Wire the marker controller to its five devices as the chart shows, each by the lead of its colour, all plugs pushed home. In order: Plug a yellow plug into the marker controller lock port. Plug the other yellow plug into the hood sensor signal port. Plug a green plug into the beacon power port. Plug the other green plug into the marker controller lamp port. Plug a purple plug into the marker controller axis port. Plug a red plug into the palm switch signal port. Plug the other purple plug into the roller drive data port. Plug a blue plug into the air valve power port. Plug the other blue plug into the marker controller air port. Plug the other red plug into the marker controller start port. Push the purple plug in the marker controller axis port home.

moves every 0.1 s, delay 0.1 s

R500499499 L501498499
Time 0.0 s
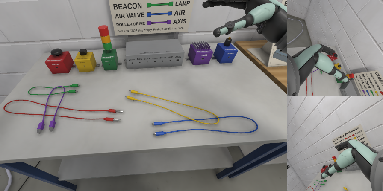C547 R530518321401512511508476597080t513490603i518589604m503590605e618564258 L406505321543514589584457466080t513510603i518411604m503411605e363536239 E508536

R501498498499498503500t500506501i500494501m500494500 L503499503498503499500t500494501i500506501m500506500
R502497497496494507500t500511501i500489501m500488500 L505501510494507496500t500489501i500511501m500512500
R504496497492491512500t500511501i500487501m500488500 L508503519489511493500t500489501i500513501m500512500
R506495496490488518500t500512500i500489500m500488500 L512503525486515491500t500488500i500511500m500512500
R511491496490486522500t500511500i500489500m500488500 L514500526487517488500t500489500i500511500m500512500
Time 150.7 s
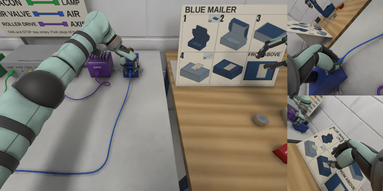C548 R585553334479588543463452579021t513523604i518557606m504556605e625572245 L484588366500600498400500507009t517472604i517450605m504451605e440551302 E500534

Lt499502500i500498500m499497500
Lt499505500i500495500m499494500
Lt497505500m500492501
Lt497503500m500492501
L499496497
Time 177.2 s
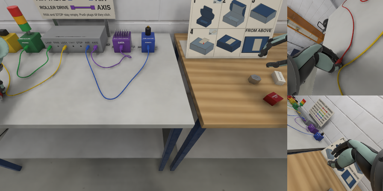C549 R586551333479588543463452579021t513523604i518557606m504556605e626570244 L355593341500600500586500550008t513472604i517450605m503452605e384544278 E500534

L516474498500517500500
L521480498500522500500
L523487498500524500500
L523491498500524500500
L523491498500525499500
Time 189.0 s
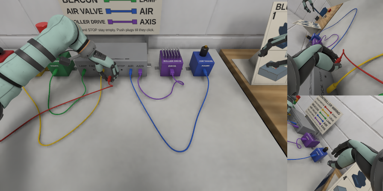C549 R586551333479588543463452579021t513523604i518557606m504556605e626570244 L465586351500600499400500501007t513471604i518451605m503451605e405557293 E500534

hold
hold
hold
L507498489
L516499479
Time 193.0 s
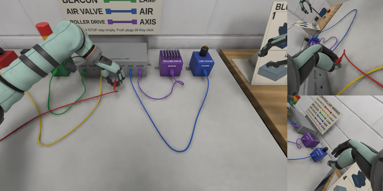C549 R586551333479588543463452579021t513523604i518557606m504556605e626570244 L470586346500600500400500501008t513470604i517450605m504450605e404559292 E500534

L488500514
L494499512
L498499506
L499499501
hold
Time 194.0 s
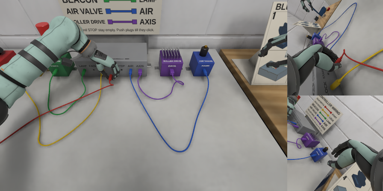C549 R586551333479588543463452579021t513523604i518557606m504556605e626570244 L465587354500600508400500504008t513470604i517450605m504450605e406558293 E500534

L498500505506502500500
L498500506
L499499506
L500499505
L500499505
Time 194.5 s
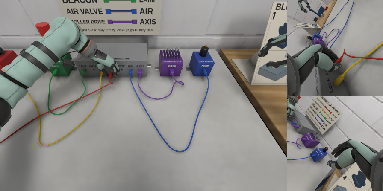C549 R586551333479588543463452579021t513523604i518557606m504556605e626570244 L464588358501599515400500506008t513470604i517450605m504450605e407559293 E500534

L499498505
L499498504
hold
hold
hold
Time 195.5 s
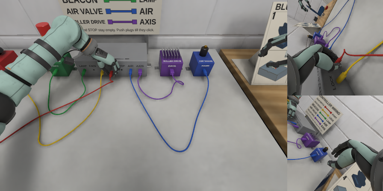C549 R586551333479588543463452579021t513523604i518557606m504556605e626570244 L464587361501599515400500506006t514470604i516451605m504450605e410559295 E500534

L498499503
L498498505
L498498506
L498498507
L498498508
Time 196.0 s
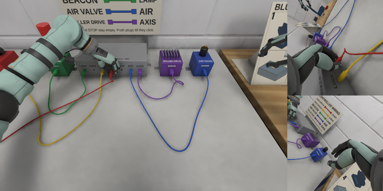C549 R586551333479588543463452579021t513523604i518557606m504556605e626571245 L464588363501599515400500507006t516469604i519451605m504450605e411558296 E500534

L497498509
L497498510t500473487m500510496
L497498508
L497497505
hold
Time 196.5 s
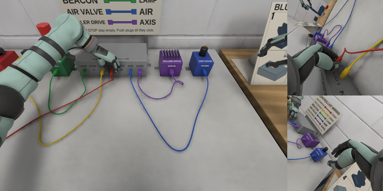C549 R586551333479588543463452579021t513523604i518557606m504556605e625571245 L464588366501599515400500507006t517468604i519450605m504449605e415557298 E500534

L498498505
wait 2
L498498506
L498498507
L498497508
hold
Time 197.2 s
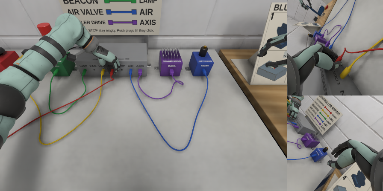C549 R586551334479588543463452579021t513523604i518557606m504556605e626571246 L464588366500599514400499507006t518468604i519449605m505449605e416557299 E500534

hold
L499497507t499480491i497515494m499508497
L499497505t499493498i499505499m499503499
L498497504t500501500i501500500m500499500
L499498503500498500500t500501500i501499500m500499500
L500497500496497500500t499502500i500499500m500498500
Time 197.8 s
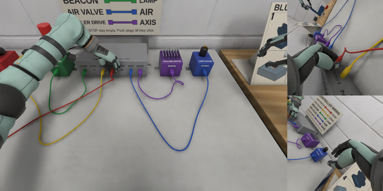C549 R586551334479588543463452579021t513523604i518557606m504556605e626571245 L464587366500599514400499507008t518469604i519448606m506448606e416557298 E500534

L501497497493496500500t499502499i500498499m499497500
L502497495491496500500t499502499i500498499m499497500
L502496494491496500500t500502499m499497500
Lt500501500m500498500
L500498496499499500500m500501500
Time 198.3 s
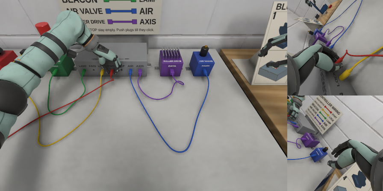C549 R586551333479588543463452579021t513523604i518557606m504556605e626570243 L465587363499600501400499501015t517473604i520445605m505445605e418554298 E500534

hold
Lt496503501i498502500m498502500
Li498504500m498505500
Li499504500m499505500
Lt498501500i500505500m500505500
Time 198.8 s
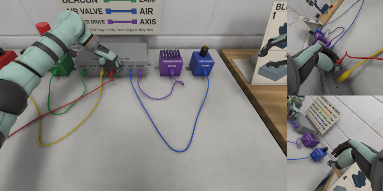C549 R586551333479588543463452579021t513523604i518557606m504556605e626570244 L465587363499600500400499500016t514476604i518447605m504447605e418554298 E500534

Li500505500m500505500
Li500505500m500503500
Li500505500m500500499
Lt500493498i499504498m500503498
Lt502483495i499510495m500506497
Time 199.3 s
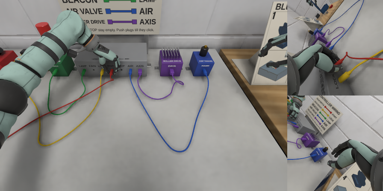C549 R586551333479588543463452579021t513523604i518557606m504556605e626570244 L465587363499600500400499500012t513477604i518452606m503451606e418554298 E500534

Lt503474490i499516492m501510496
Lt503473488i499517491m501510495
L498498499i496517491m501511495
hold
L497498499
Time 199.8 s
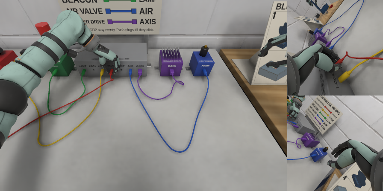C549 R586551333479588543463452579021t513523604i518557606m504556605e626570243 L465587363499600500400499500007t513472604i519453605m504453605e418554298 E500534

L497498500i497518491
L497498501
L497498503
L497498504
L497499505
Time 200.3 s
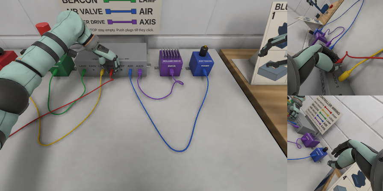C549 R585551333479588543463452579021t513523604i518557606m504556605e625570244 L464587364499600500400499500007t514472603i519452605m505452606e419554299 E500534

hold
L497499503t502476489m499512493
hold
Lt501475488i498518491m499511494
Lt501481492i498514494m499508496
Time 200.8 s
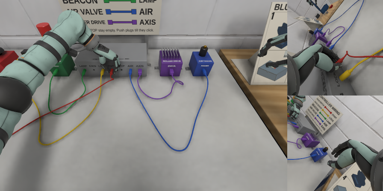C549 R585551333479588543463452579021t513523604i518557606m504556605e625571245 L464587365499600500400499501007t515472603i519452605m505452605e420553300 E500534

L497498502t500493498i500505498m500503499
L498498501t500501500i502500500m501500500
L499498499t500502500i501499500m501499500
L500498498t500502500i500499500m500499500
L500498498t500502500i500498500m500498500
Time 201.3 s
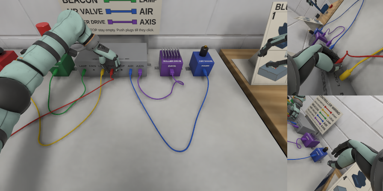C549 R586551333479588543463452579021t513523604i518557606m504556605e626570244 L465587364499600501400499501011t515473604i519450606m506450606e420553299 E500534

Lt499505500i500495499m500494499
Li499495500m499493499
Lt498502501m499493499
Lm498495500
Lm498497500
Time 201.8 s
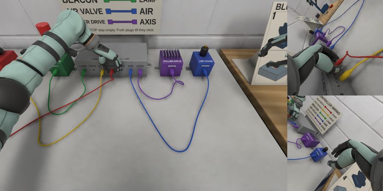C549 R586551333479588543463452579021t513523604i518557606m504556605e626570244 L465587364499600501400499500021t514478604i518445605m505443605e419554299 E500534

L500492496
L500479492m498499500
L496471482500498499500m498501500
L490471468500496497500m500502501e461497486
L478474463500491493500m501503501
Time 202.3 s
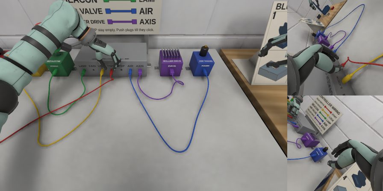C549 R586551333479588543463452579021t513523604i518557606m504556605e625570243 L464578359500600501400500498022t513477605i518444606m502441605e414552297 E500534

L463476470500484489500m501502500
L454477477501479486500
L450478480502477485500
L450478481504477485500
L450478481506477485500
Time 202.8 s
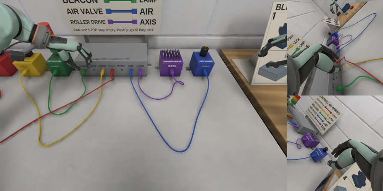C549 R586551333479588543463452579021t513523604i518557606m504556605e626571244 L446567346518598507407519469020t513477605i518444606m503444605e384553278 E500534

L450478481507477486500
L451478481508477487500
L451478480509477488500
L454479480510477490500e484493443
L455479481511477491500e490511449
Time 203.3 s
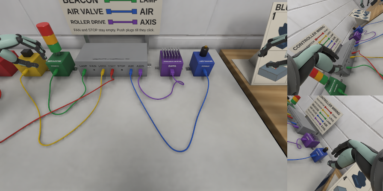C549 R586551333479588543463452579021t513523604i518557606m504556605e626571244 L417554337534587536440549437020t513477605i518444606m503444605e365548245 E500534

L453479481512477491500e495522456
L462483484510482494500
L481491492505491498500
L495497498501497500500
hold
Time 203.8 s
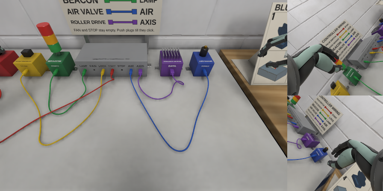C549 R586551333479588543463452579021t513523604i518557606m504556605e626571245 L400546331529576558466565432020t513477605i518444606m503444605e362556225 E500534

hold
L521504506496507502500t500502500i500498500m500499500
L541511513493514504500
L548514516492516505500m500499500
L547514516492516506500
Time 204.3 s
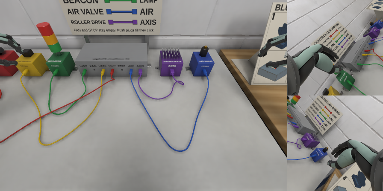C549 R586551333480588543463452579021t513523604i518557606m504556605e626571245 L412550335532581548454558433023t513479605i518443606m503443605e363550231 E500534

L546513515492516507500e511498549
L546512515493516507500
L548513515493517507500
L549513515494517507500
L551513515494516508500
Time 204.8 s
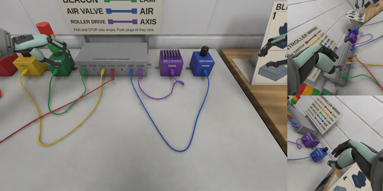C549 R586551333480588543463452579021t513523604i518557606m504556605e626570244 L434558342532591527431542442024t513479605i518442606m503443605e370549257 E500534

L551513515495516509500
L550513515496517509500
L550514515496517509500
L550514515497516509500
L550514515498516510500
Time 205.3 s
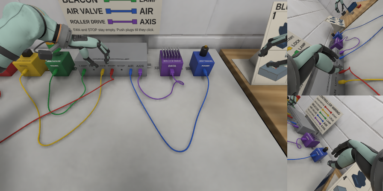C549 R586551333480588543463452579021t513523604i518557606m504556605e626570244 L461567350523597509410524463024t513479605i518442606m503443605e390553283 E500534

L550514515498516510500
L551514515499516510500
L550514514500516510500
L547513512500515510500
L529508506501509507500
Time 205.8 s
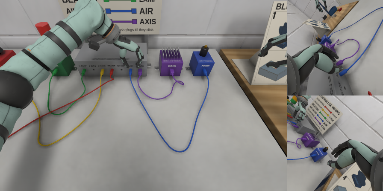C549 R586551333479588543463452579021t513523604i518557606m504556605e626570244 L490576359504600499400504495024t513479605i518442606m503443605e423550300 E500534

L510502500
L499498499501500500500
L498498498
L500500498
L500504500
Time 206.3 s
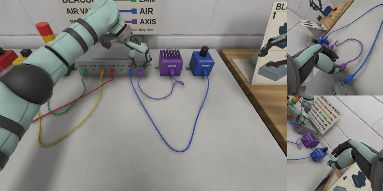C549 R586551333479588543463452579021t513523604i518557606m504556605e626570244 L495578361500600500400500500024t513479605i518442606m503443605e436547302 E500534

L499509501
L498512501
L498512501
L498512501
L498511501500500499500
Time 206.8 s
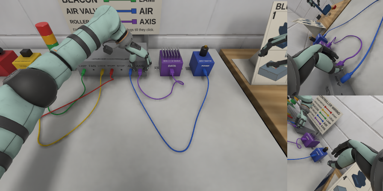C549 R586551333479588543463452579021t513523604i518557606m504556605e626570244 L495584362500600500400500500024t513479605i518442606m503443605e437549301 E500534

hold
L499500498
hold
Lt500496500i500504500m500503500
Lt500494500i500506500m500505500
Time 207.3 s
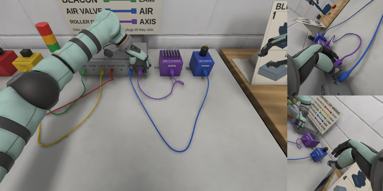C549 R586551333479588543463452579021t513523604i518557606m504556605e626570244 L494586363501600500400501500024t513479605i518443606m503443605e437551301 E500534

Li500506500
Lt500495500i500506500m500505500
Lt500495500m500505500
Lt500499500i500502500m500501500
Lt501488496i499508497m500503498
Lt502478491i499515494m501506497
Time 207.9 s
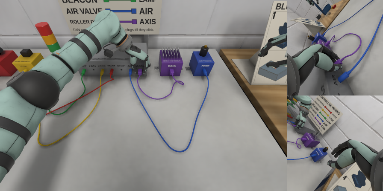C549 R586551333479588543463452579021t513523604i518557606m504556605e626570244 L494586363501600500400501500012t513474605i518449606m503448605e437551301 E500534

Lt503470486i498520491m501509496
Lt503472487m501509496
Lt503471487i496520491m500510496
Lt504470486i492517492
Li493516492m500512494
hold
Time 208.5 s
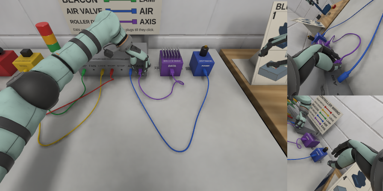C549 R586551333479588543463452579021t513523604i518557606m504556605e626570244 L495587362501600500400501501008t512471604i521452605m503448605e437551301 E500534

Lt507471485i497520490m501513494
L499499501t507469484m501513494
L498498503i496521490
L498498505t509469484
L498499507t507469484i498521489
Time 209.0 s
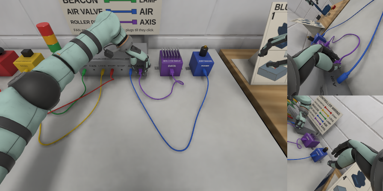C549 R586551333479588543463452579021t513523604i518557606m504556605e626571245 L495587363501600499400501501008t510471604i519452605m502448605e438551302 E500534

L498499508
L498499508
hold
hold
L498499506t504476489i497517492m501509496
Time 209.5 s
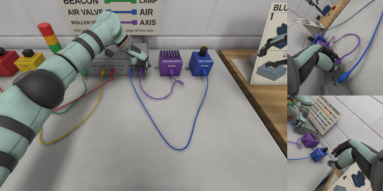C548 R586551334479588544463452579021t513523604i518557606m504556605e626571246 L495587364501600499400501502008t511471604i520451605m502449605e441551304 E500534

L498499503t501491497i499506498m500503499
L498499500t500501500i499499500m500499500
L498498497t499501500i498498500
Lt500501500i499498500m500498500
Lt500502500i499498500m500498500
